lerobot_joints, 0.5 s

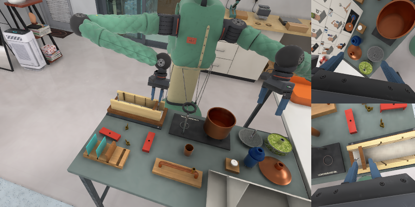R joints 104 60 -108 136 -111 80 90, 611 -241 891, 34 -7 -94, -20 -98 0, 32. L joints 77 51 -59 115 -106 101 -27, 756 248 1043, 34 -2 -94, -94 -11 -33, 110. Torso joints 565. Base. Camera 1319 -223 1525, -73 -2 -69, -8 99 6
{"right_j1.pos": 103.5, "right_j2.pos": 59.7, "right_j3.pos": -108.4, "right_j4.pos": 135.7, "right_j5.pos": -111.1, "right_j6.pos": 80.0, "right_j7.pos": 90.1, "right_grip.pos": 29, "left_j1.pos": 77.1, "left_j2.pos": 51.1, "left_j3.pos": -58.7, "left_j4.pos": 115.5, "left_j5.pos": -106.1, "left_j6.pos": 101.4, "left_j7.pos": -26.8, "left_grip.pos": 100, "t1.pos": 565.0, "forward.pos": 0.0, "left.pos": 0.0, "turn_left.pos": 0.0}

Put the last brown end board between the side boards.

{"right_j1.pos": 105.6, "right_j2.pos": 61.3, "right_j3.pos": -107.6, "right_j4.pos": 125.5, "right_j5.pos": -106.5, "right_j6.pos": 77.7, "right_j7.pos": 77.8, "right_grip.pos": 29, "left_j1.pos": 77.2, "left_j2.pos": 51.0, "left_j3.pos": -58.7, "left_j4.pos": 115.4, "left_j5.pos": -106.0, "left_j6.pos": 101.5, "left_j7.pos": -26.9, "left_grip.pos": 100, "t1.pos": 563.6, "forward.pos": 0.0, "left.pos": 0.0, "turn_left.pos": 0.0}
